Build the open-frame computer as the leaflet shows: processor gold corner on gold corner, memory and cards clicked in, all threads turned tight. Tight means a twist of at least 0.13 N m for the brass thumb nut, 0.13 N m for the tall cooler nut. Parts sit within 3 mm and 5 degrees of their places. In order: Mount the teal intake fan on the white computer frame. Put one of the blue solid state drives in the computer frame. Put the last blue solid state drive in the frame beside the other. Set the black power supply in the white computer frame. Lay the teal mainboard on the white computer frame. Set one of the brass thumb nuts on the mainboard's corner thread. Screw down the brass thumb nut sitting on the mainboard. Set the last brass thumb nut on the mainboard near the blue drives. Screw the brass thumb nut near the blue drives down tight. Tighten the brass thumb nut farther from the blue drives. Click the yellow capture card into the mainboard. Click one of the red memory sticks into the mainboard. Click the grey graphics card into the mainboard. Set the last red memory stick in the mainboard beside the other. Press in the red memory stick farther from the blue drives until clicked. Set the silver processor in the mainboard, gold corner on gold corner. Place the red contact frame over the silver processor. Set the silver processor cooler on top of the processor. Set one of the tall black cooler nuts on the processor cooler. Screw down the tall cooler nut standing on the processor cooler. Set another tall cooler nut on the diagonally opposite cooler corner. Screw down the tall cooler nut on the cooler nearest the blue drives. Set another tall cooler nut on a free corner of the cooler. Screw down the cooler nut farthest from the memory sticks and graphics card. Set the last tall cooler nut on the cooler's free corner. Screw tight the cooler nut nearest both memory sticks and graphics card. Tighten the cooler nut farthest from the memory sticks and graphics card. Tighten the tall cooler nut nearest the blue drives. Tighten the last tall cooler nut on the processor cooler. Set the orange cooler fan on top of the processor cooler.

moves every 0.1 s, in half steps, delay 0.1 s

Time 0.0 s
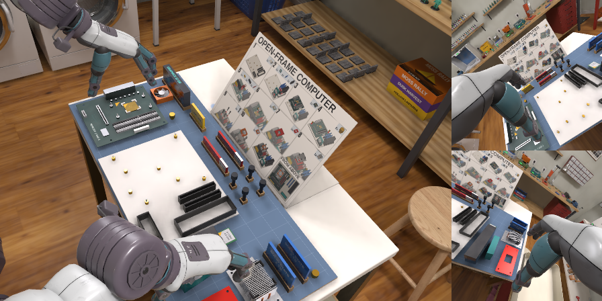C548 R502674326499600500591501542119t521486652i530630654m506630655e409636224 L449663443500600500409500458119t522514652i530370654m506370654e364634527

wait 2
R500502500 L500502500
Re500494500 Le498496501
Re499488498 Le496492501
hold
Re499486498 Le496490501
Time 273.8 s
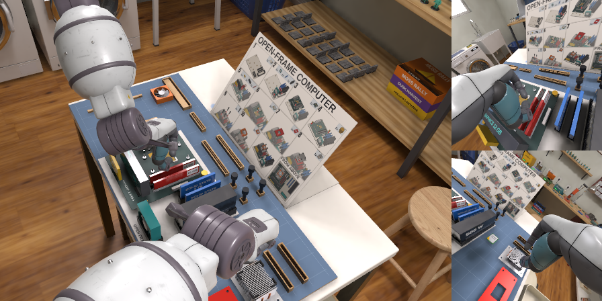C548 R525686346500600499573500568010t521536654i524579655m509554593e435601244 L478707423519598501472506404000t524456633i527428635m509446593e406593476

L494492500521562492500e466552575
L496490501520564490500e465528565
L494494502519562492500
L496492501517554493500
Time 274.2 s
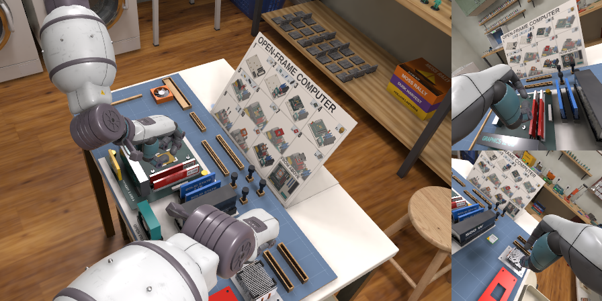C548 R525686346500600499573501568010t521536654i524579654m509554593e435601244 L477704423525597506434521428000t524456633i527428635m509446593e399598488

L496496499513542494500
L498506501507526496500e489490514
L500518500502512499500
L501520502500504500500
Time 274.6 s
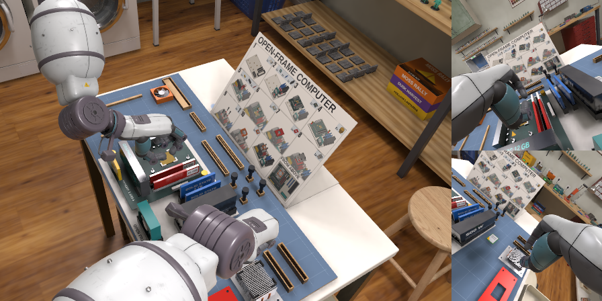C548 R524686346500600499573501568010t521536654i524579654m509554593e435601244 L477704423530595507419529450000t524456633i527428635m509446593e397596491

hold
L500502500
hold
hold
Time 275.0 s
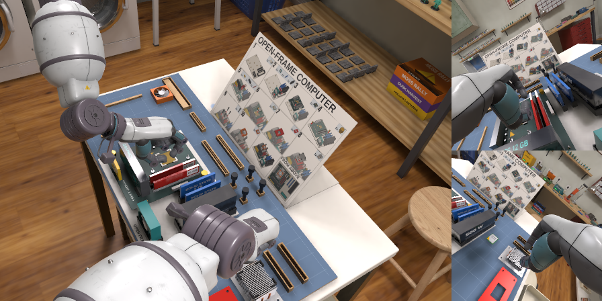C548 R525686346500600499573501568010t521536654i524579654m509554593e435601244 L477706423530595506418529450000t524456633i527428635m509446593e397597491

Lt506498501i499495504m500500502
Lt532484501i498468512m499500520
Lt552464492i498431507m497461556
Lt552446476i508417490m496396551
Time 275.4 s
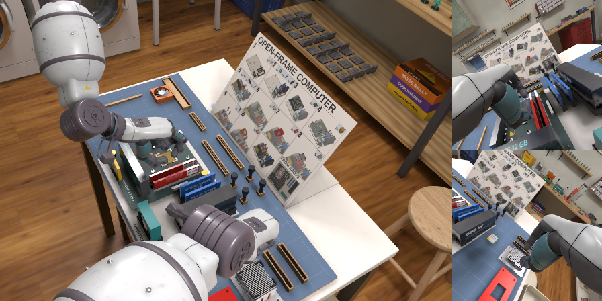C548 R525686346500600499573501568010t521536654i524579655m509554593e435601244 L477706423530595506418529450001t543449636i525408645m508447606e397597491

Lt527439462i512430473m499372512
Lt498448463m501408481
Lt487468476i506489491
Lt492488490i500506506m500490491
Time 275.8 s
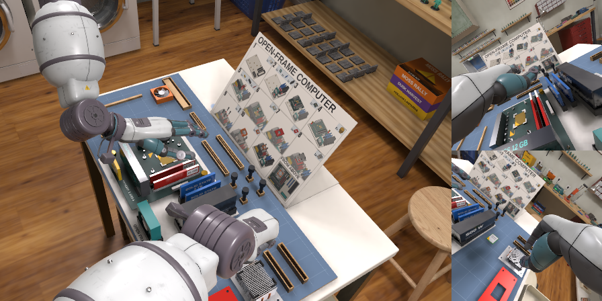C548 R525686346500600499573501568010t521536654i524579655m509554593e435601244 L477706423530595506418529450037t582380596i536326623m506319635e397597491

Lt496508505i493532525m499525515
Lt492528515i489568533m499591518
Lt479546516i492597523m502623477
Lt464555503i497578508m503593447
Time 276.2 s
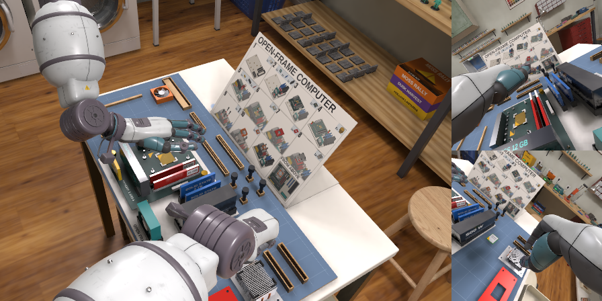C548 R525686346500600499573501568010t521536654i524579654m509554593e435601244 L477706423530595506418529450000t570391604i527374654m505378655e397597491

Lt466543496i500545497m503540450
Lt478527494i499513497
Lt488508494i500504499m500503492
Lt493503495m500501494
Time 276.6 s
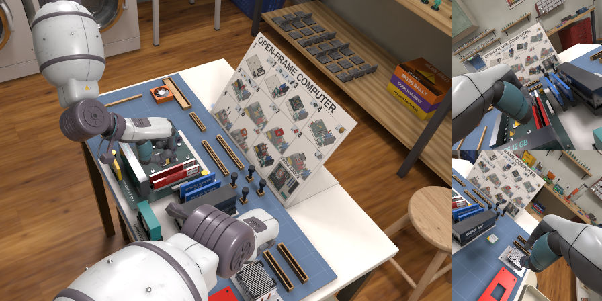C548 R525686346500600499573501568010t521536654i524579654m509554593e435601244 L477706423530595506418529450000t535444605i525434655m508445599e397597491

L500506500t497501497i501505499
L499516498t498501498
L499524498i500503499
L499526498
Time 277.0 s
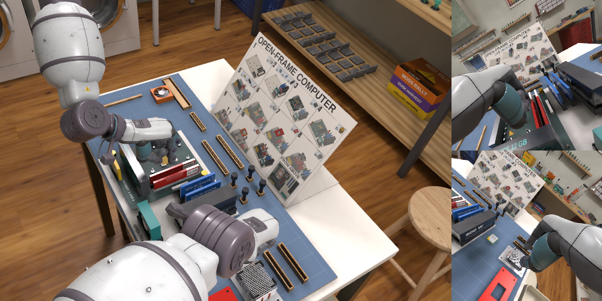C548 R525686346500600499573501568010t521536654i524579655m509554593e435601244 L477708423530595506418529450000t530446601i526439654m508446593e397600491

L499524498i500501500e498536507
L499520498e495542512
L499518502e496532507
L499526502e499524504
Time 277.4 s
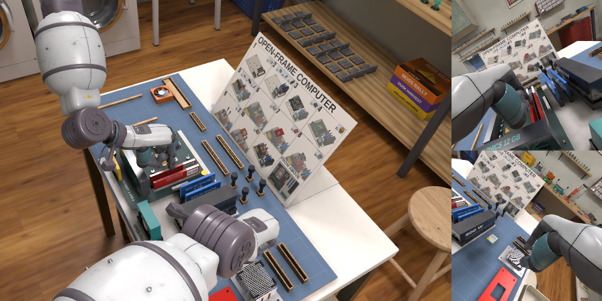C548 R524686346500600499573501568010t521536654i524579655m509554593e435601244 L477711422530595506418529450000t530446600i526439654m508446593e397606492

L501526502
Li500502499
L501520502
L501514502
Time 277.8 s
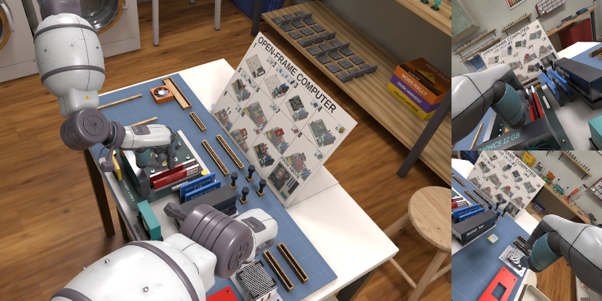C548 R524686346500600499573500568010t521536654i524579654m509554593e435601244 L477712422531595507419530450000t530445600i526439654m508446593e396606493

L501500502
L501484502i501506498
L500478500e497478503
L500482500i500501500
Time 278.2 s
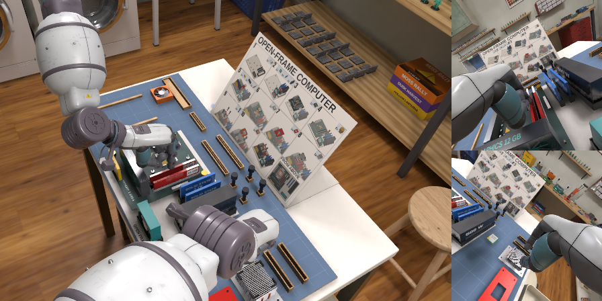C548 R525686346500600499573501568010t521536654i524579654m509554593e435601244 L477710423530595506418529450000t530445600i526442653m508446593e396604494

Li500498501
Li500497501
hold
hold
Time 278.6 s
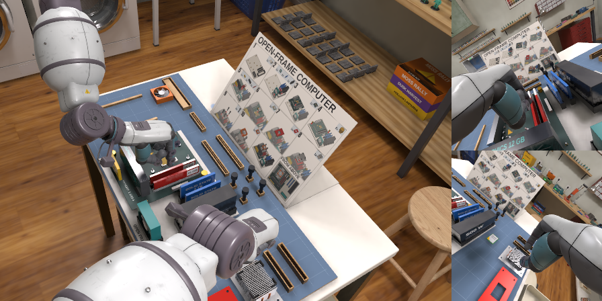C548 R525686346500600499573501568010t521536654i524579654m509554593e435601244 L477708422530595506418529450000t530446600i526440654m508446593e396604493

Ri499501501
Rt500494501i499509502
Rt500478503i498526503
Rt500462501i498540500
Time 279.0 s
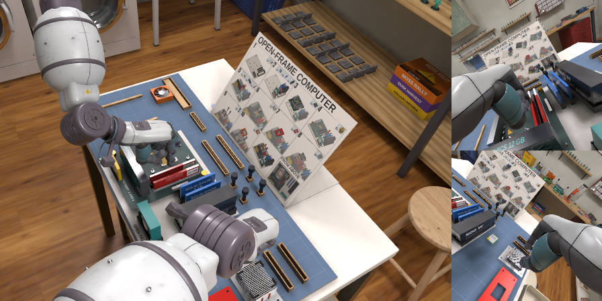C548 R525686346500600499573501568022t521529655i522589657m509554593e435601244 L477708422530595506418529450000t530446600i526440654m508446593e396604493

Rt500458497i499539496
Rt500470495i500525495
hold
hold
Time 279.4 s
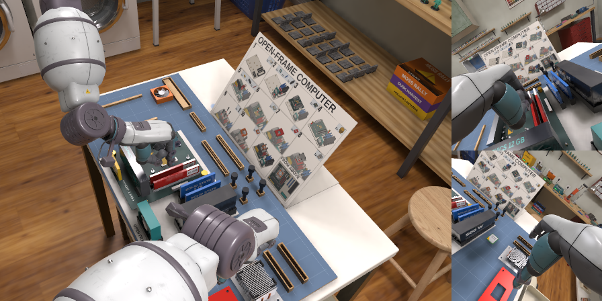C548 R525686346500600499573501568083t521488652i521628653m509554593e435601244 L477709422530595506418529450000t530446600i526440654m508446593e396604493

Rt501498500
Rt500506501i500498500 L499500502
R501502502t500511502i500495502 L493496510501502502500
R499504504t500514502i500492502 L485492525499504504500
